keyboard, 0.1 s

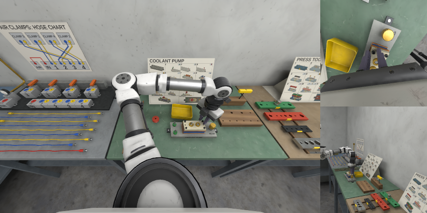R 233 484 326, 0 100 0, 53 0 -85, 19. Base. Head 0 49. Camera 566, 0 75 66, 100 0 0

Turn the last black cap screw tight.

> q13
